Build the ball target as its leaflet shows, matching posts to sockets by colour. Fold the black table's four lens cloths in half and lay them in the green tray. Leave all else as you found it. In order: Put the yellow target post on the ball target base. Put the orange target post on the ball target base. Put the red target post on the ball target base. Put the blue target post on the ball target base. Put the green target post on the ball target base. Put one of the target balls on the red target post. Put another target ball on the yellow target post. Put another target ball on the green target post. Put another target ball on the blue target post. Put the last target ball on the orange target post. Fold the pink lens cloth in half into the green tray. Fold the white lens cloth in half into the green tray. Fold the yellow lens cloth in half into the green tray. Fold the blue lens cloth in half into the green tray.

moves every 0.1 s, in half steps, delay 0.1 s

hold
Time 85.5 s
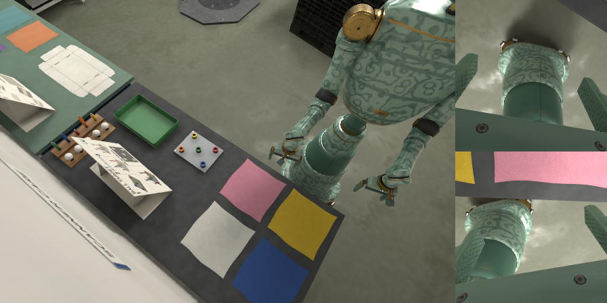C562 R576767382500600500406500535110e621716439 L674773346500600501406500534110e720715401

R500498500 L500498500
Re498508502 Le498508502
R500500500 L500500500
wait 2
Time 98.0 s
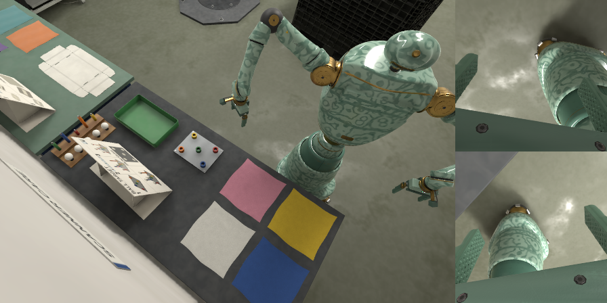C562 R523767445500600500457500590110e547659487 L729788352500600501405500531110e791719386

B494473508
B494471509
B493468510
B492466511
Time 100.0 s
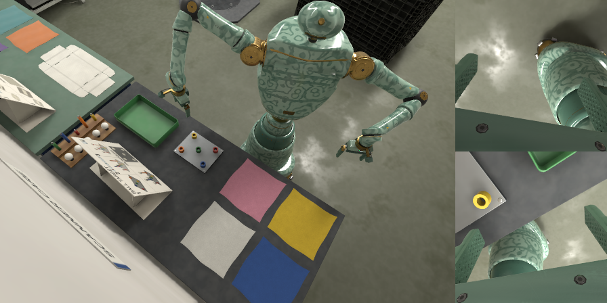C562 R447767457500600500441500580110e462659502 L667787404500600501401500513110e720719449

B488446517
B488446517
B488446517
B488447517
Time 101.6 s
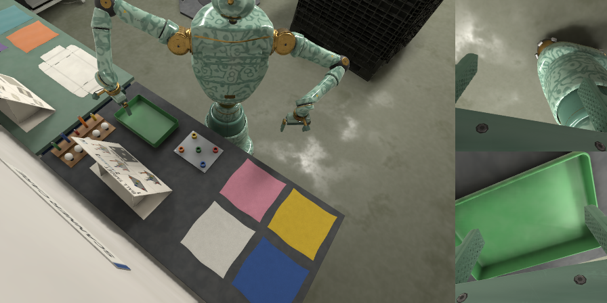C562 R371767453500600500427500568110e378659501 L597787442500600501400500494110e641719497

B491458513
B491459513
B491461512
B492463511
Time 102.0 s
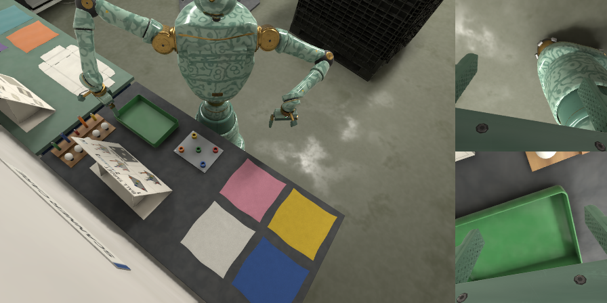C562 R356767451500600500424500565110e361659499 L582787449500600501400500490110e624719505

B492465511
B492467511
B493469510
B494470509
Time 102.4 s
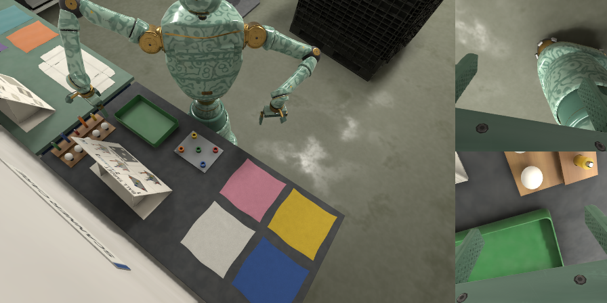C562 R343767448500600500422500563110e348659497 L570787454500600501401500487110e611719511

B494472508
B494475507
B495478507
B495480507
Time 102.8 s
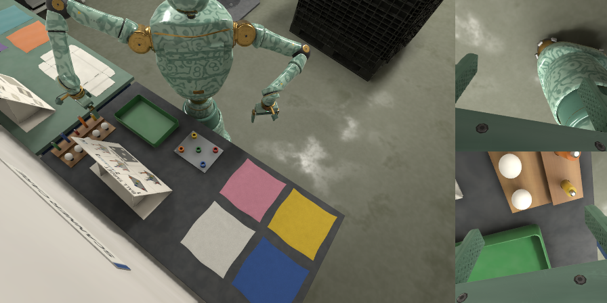C562 R333767446500600500421500561110e337659495 L560787457500600501401500485110e600719515

B496482506
B496484505
B497487504
B498490503
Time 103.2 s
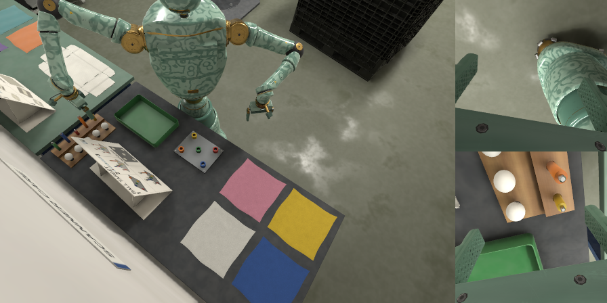C562 R328767445500600500420500560110e332659494 L554787459500600501401500483110e594719517

B498492502
B499494502
B499497501
hold
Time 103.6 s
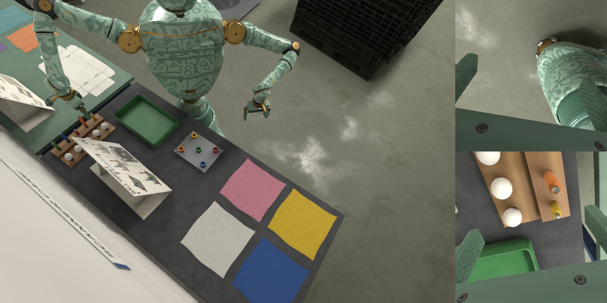C562 R325767444500600500419500559110e328659493 L551787460500600501402500483110e591719518

R502498500
hold
hold
hold
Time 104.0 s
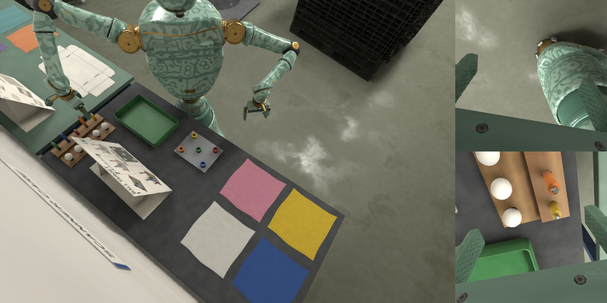C562 R325767444500600500419500559110e328659493 L551787460500600501402500483110e590719518

hold
R500514522500500500475
R499532542500500500460
R497540554500498500472
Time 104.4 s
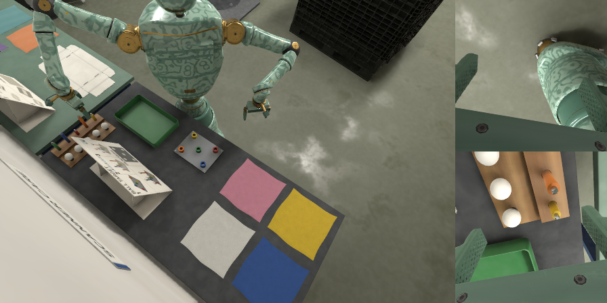C562 R325768446500600500419500559089e328659493 L551787460500600501402500483110e590719518

R499538553500498500476
R500532545
R500524535
R498512520
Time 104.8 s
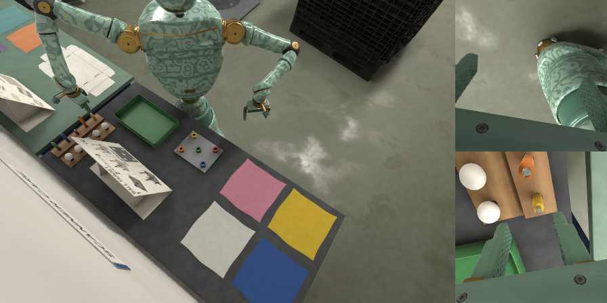C562 R324777457500600500419500558046e327660494 L551787460500600501402500483110e590719518

hold
hold
R500500500
R500504500
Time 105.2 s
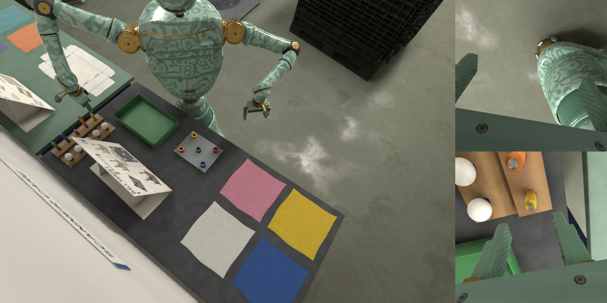C562 R324778458500600500419500558046e327660494 L551787460500600501402500483110e590719518

R500518500
R498534500
R498552500
R498562500498500502500
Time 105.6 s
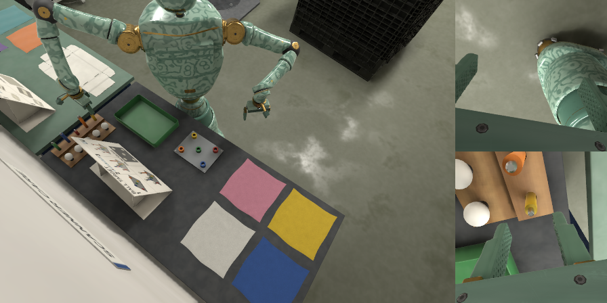C562 R324785458500600501419500558046e325666491 L551787460500600501402500483110e590719518

R498562498
R498554498
R498542500
R498532500
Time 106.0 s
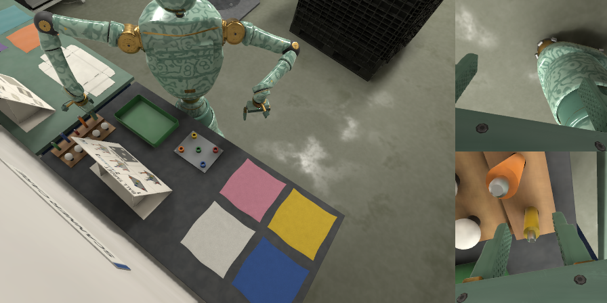C562 R324795458500600500419500558046e322673488 L551787460500600501402500483110e590719518

R500516500
R500504500
hold
R500498502500500500460
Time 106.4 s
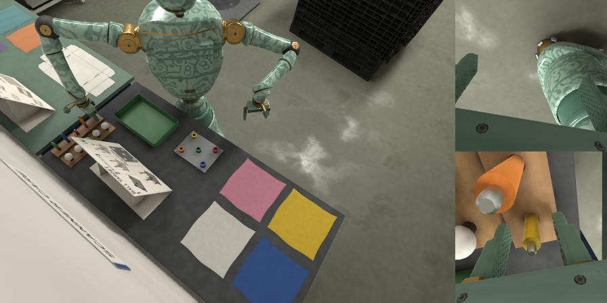C562 R324799458500600499419500558046e321677487 L551787460500600501402500483110e590719518

R500500500500500500460
R500500500500500500466
hold
hold
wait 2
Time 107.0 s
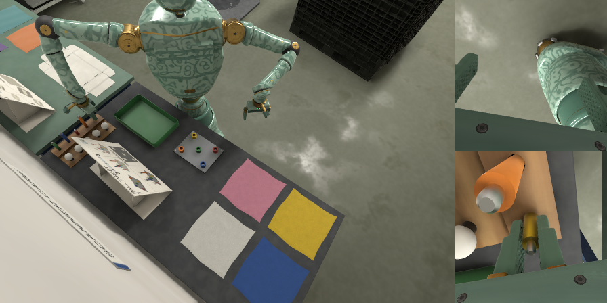C562 R324799458500600499419500558015e322677487 L551787460500600501402500483110e590719518

hold
Re496506511
Re495510519
Re494512523
Re494514523
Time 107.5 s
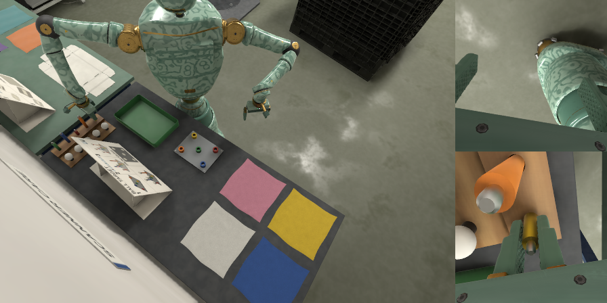C562 R324798458500600499419500558015e321678489 L551788460500600501402500483110e590719518

Re494514525
Re496512524
R500498500e496512524
R500476500e499496526
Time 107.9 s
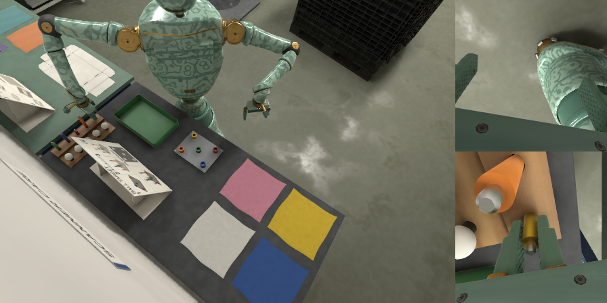C562 R324798458500600499419500558015e320681494 L551788460500600501402500483110e590719518

R500450498
R504426499
R509412497502500498500
R522418490502498498500
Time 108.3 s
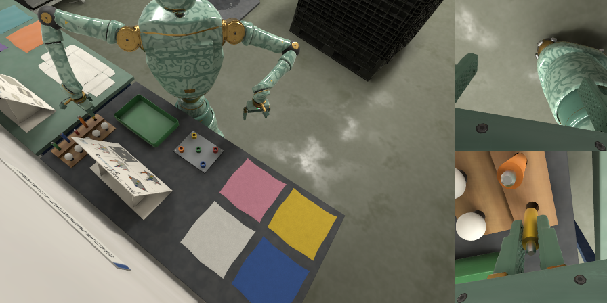C562 R324787457499600499419500558015e321676500 L551787460500600501402500483110e590719518

R540436479500492498500
R564462469500488498500
R582482462500484500500
R593494456500482500500e488534463
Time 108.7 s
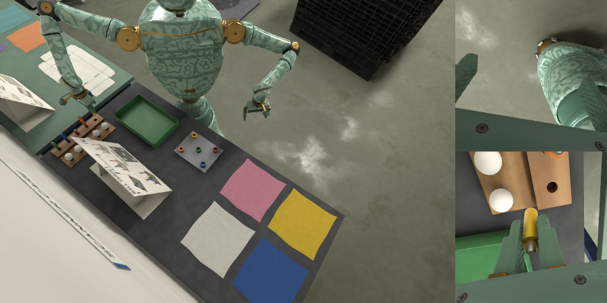C562 R334775453500600500415500553015e323668503 L551787460500600501402500483110e590719518

R595496454500482498500e485550459
R597496454500482498500
R597498456500482500500
R599500459500482500500
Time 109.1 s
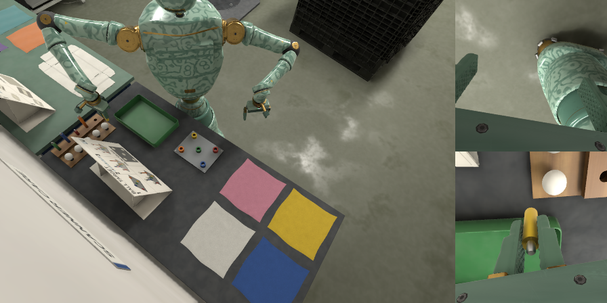C562 R354774443500600501409500542015e321677494 L551787460500600501402500483110e590719518

R598498461500482500500
R600498463498482498500
R602500465498480500500
R601500467500480500500
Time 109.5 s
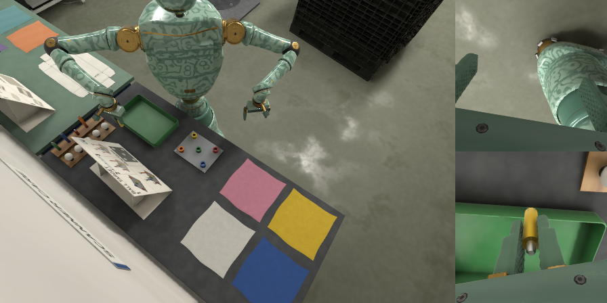C562 R375774435500600500404500530015e320698481 L551787460500600501402500483110e590719518

R602500465500480500500
R601500467500482500500e566584412
R603500469498482500500e573560411
R602498475498482500500e577548418
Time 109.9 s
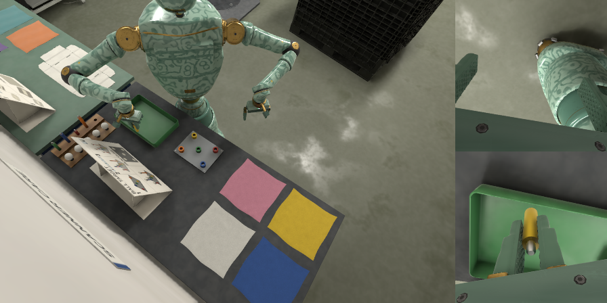C562 R399774427500600500401500515015e335725459 L551787460500600501402500483110e590719518

R602500484500482500500
R602500498500482500500
R602500508498484500500
R603500516498486500500
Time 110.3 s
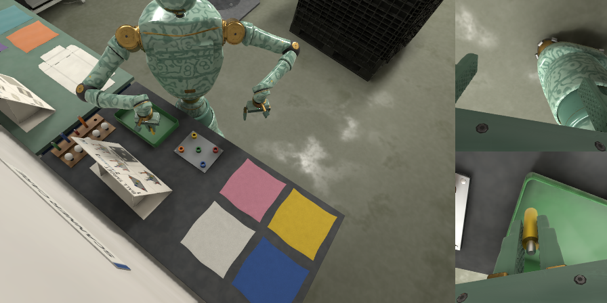C562 R421775426499600500400499502015e352731444 L551787460500600501402500483110e590719518

R604502520500486498500e592522453
R604502520500486498500e596522462
R604502522500486498500e599516467
R604500522498486500500e601510471
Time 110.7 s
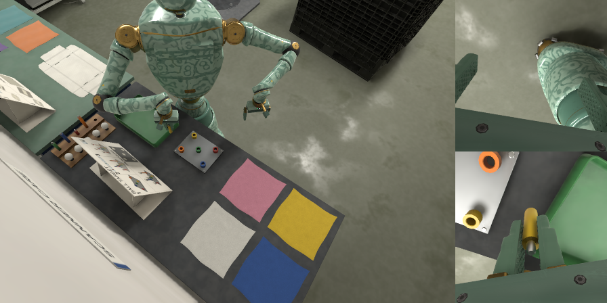C562 R440775429499600501400499493015e367734437 L551787460500600501402500483110e590719518

R602502522498486498500e599510479
R590506518500488498500e587512491
R573514515500490498500e571518502
R541526509
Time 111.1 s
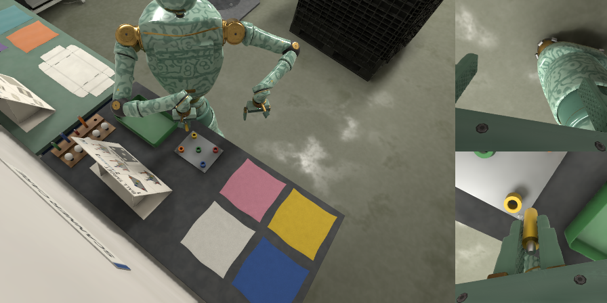C562 R460776433499600501401499484015e388736432 L551787460500600501402500483110e590719518

R515534505
R500524500
R498510500
hold
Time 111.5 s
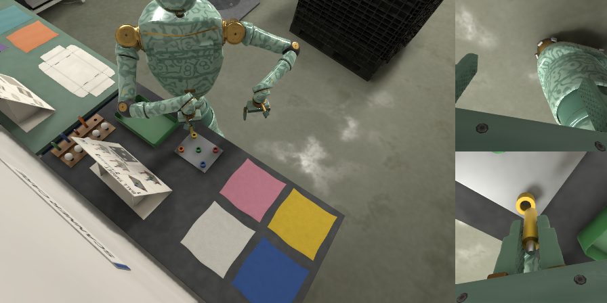C562 R464782434500600500402500483015e393741435 L551787460500600501402500483110e590719518

hold
R501512504
R505526507
R507534507
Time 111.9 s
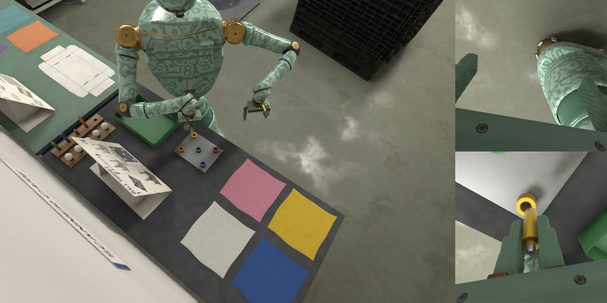C562 R465785435500600500401500483015e394743436 L551787460500600501402500483110e590719518

R509532506
R507526505e507524519
R505520505498498500500
R501510504
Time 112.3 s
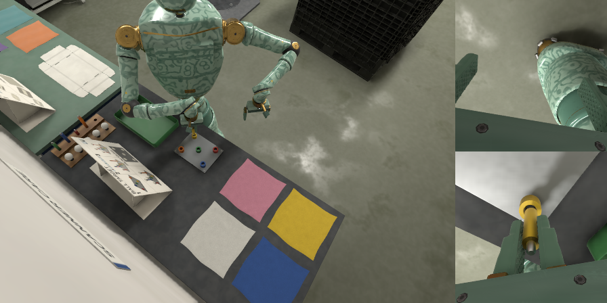C562 R466790435500600500402500483015e395748440 L551787460500600501402500483110e590719518

R500504502
hold
hold
hold
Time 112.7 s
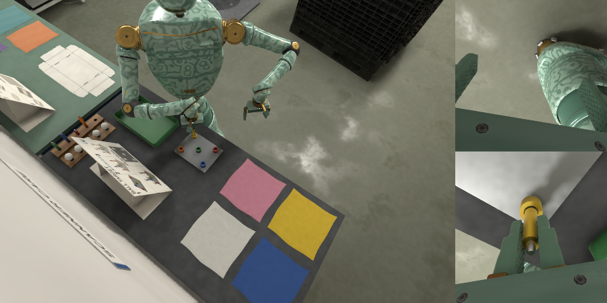C562 R466791436500600500402500482015e395748440 L551787460500600501402500483110e590719518

R500502500
R500506500502500500500
R500510500
R500510500
R500510500
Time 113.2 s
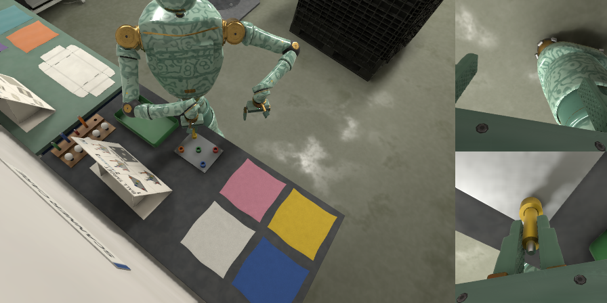C562 R466793436500600501402500482015e395749441 L551787460500600501402500483110e590719518

R500512500
R500512500
R500512500
R500510500
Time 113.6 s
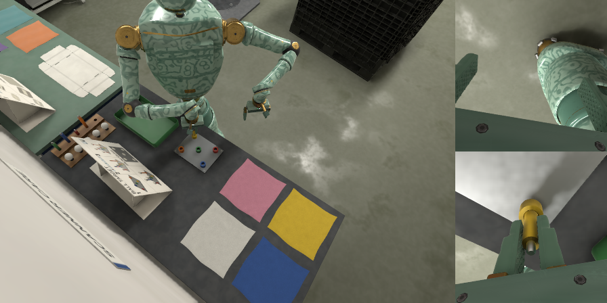C562 R466795436500600501402500482015e395750442 L551787460500600501402500483110e590719518

R500510500
R500510500
R500510500
R500508500
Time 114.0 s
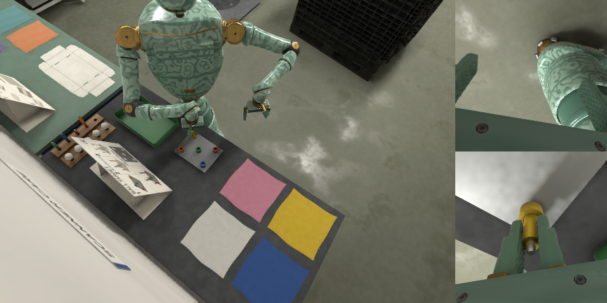C562 R466797436500600501402500482015e395751443 L551787460500600501402500483110e590719518

R500500500
hold
hold
hold
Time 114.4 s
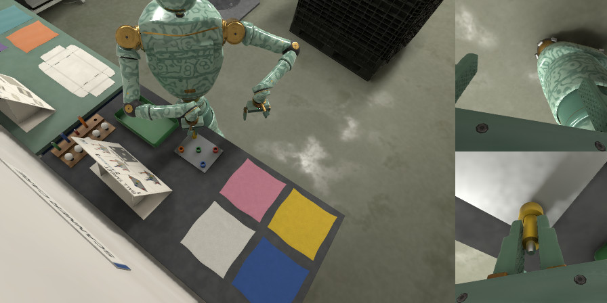C562 R466797436500600501402500482015e395751443 L551787460500600501402500483110e590719518

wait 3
R500504500
R500508500
R500514500
R500518500
R500520500
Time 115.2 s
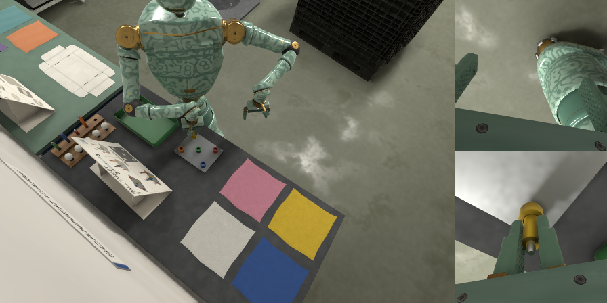C562 R466797436500600500402500482015e395751443 L551787460500600501402500483110e590719518

hold
hold
hold
hold
R500518500
hold
R500516500
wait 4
R500510500
R500504500
R500500500
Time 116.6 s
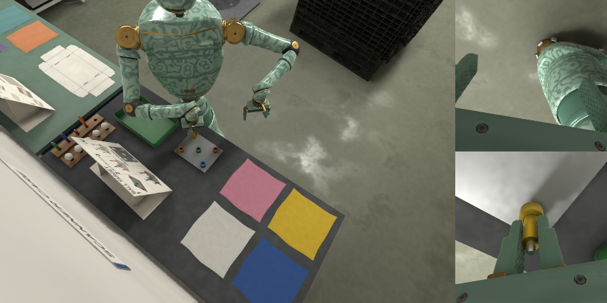C562 R466797436499600500402500482015e395751443 L551787460500600501402500483110e590719518

R500496500
R500494500
R500494500
R500496500
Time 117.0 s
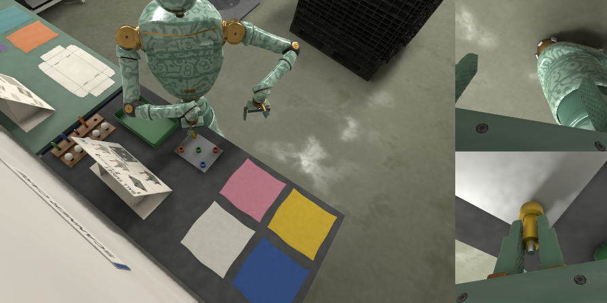C562 R466797436499600501402500482015e395751443 L551787460500600501402500483110e590719518

hold
R500498500
hold
R500496500
R500488500
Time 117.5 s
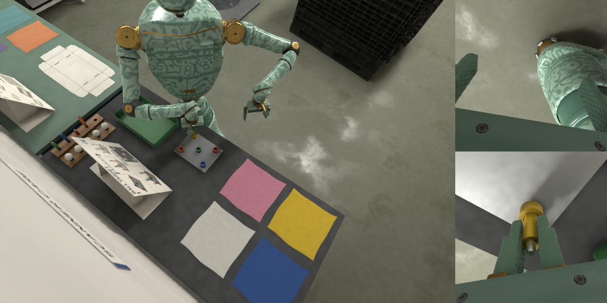C562 R466796436500600501402500482015e395750442 L551787460500600501402500483110e590719518

R500480498498502498500
R500476498
R500480498498500500500
R500488498
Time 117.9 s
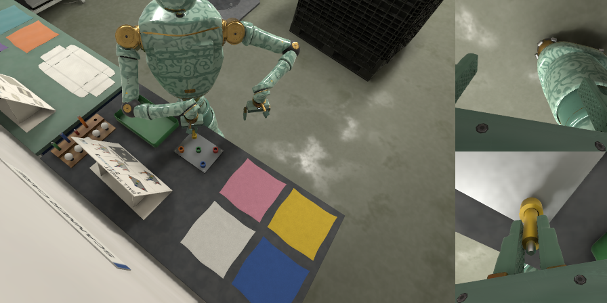C562 R466792435500600500401500483015e395748440 L551787460500600501402500483110e590719518

R500496500
R500506502
R500514502
R500518500
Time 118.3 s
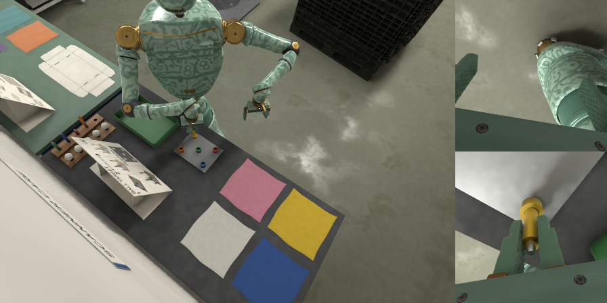C562 R466792436500600500402500483015e395748440 L551787460500600501402500483110e590719518

R500518498
R500514498
R500510498
R500506498
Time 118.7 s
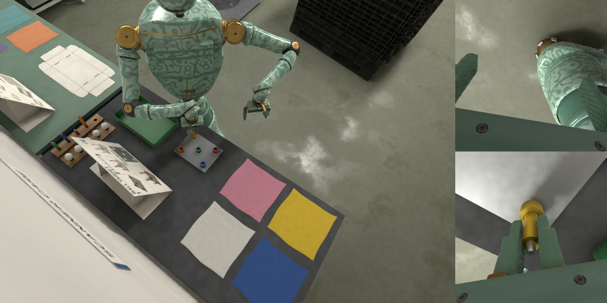C562 R466796436500600500402500483015e395750442 L551787460500600501402500483110e590719518

hold
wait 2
R500502498
R500508498
R500512498
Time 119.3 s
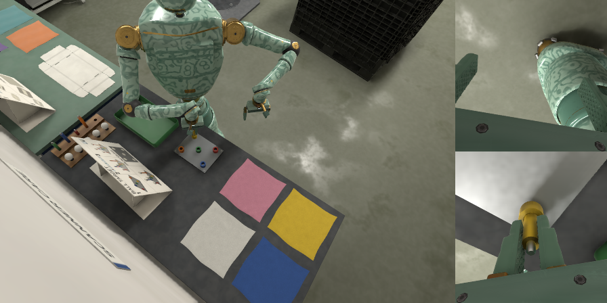C562 R466797436500600500402500483015e395751443 L551787460500600501402500483110e590719518

R500514498
R500518498
R500524498
R500526498
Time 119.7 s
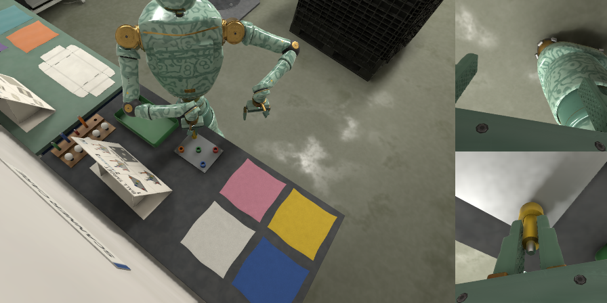C562 R466797436500600500402500483015e395751443 L551787460500600501402500483110e590719518

hold
R500526500
hold
R500528500
hold
R500526500
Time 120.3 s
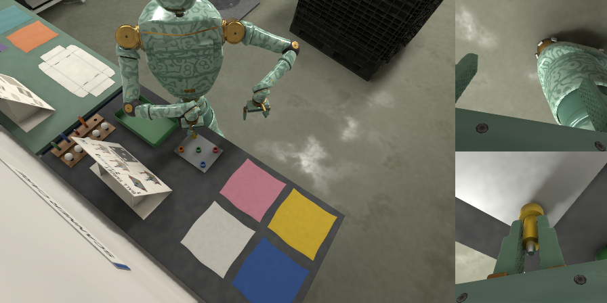C562 R466798435500600499402500482015e395751443 L550787460500600501402500483110e590719518

hold
hold
R500526500
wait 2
R500518500
R500512500
R500506500
R500502500
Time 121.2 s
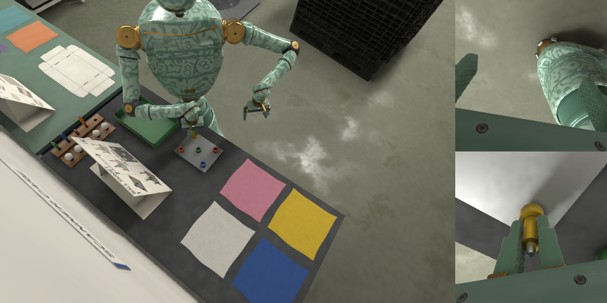C562 R466798435500600499402500482015e395751443 L551787460500600501402500483110e590719518

hold
R500502500
hold
hold
R500500500
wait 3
R500498500
hold
R500498500
R500498500
hold
R500498500
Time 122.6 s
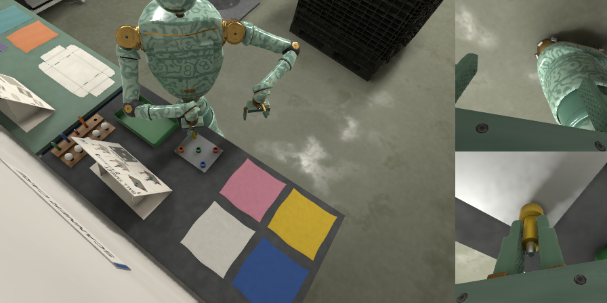C562 R466797435500600500402500483015e395751443 L551787460500600501402500483110e590719518

R500496500
hold
hold
hold
R500504500
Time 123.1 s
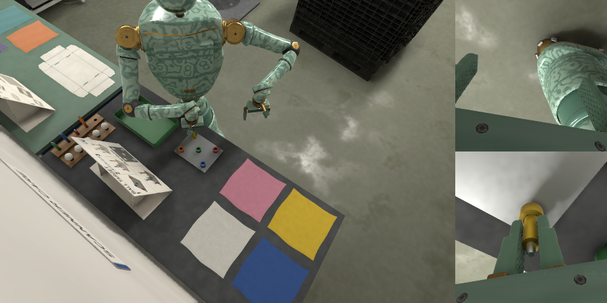C562 R466797435500600500402500483015e395750442 L551787460500600501402500483110e590719518

R500510500
R500514500500512500500
R500514500500534500500
R500512500500550500500
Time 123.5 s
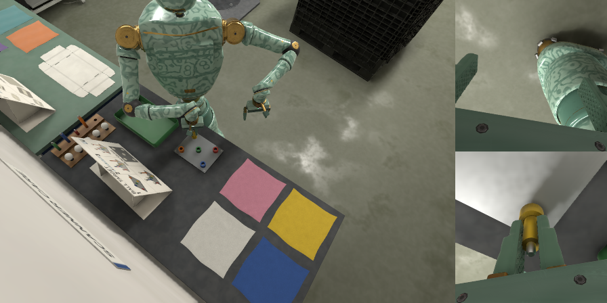C562 R466798435500600500401500489015e395751443 L551787460500600501402500483110e590719518

R500510500500556500500
R500510500500556500500
R500508500500556500500
R500508500500556500500
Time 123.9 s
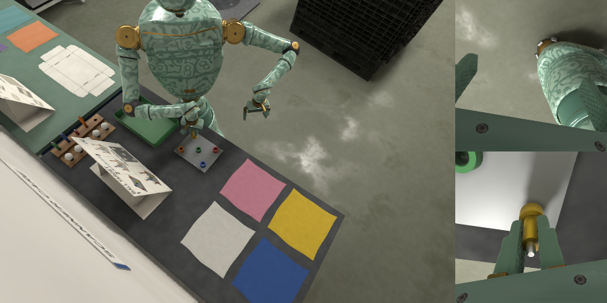C562 R466798435500600500404500527015e395750442 L551787460500600501402500483110e590719518

R500508500500556500500
R500508500500556500500
R500508500500542500500
R500508500500522500500
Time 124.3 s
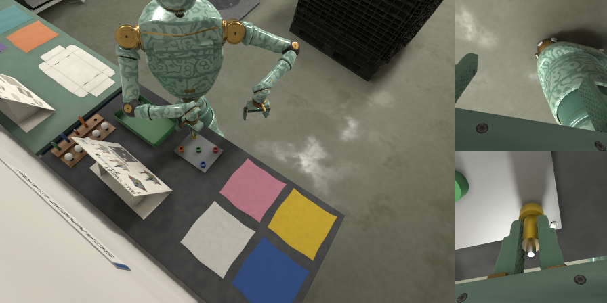C562 R466798435500600500423500563015e395750442 L551787460500600501402500483110e590719518

hold
hold
R508502503500498498500e501450462
R502502500500500500531e499400427
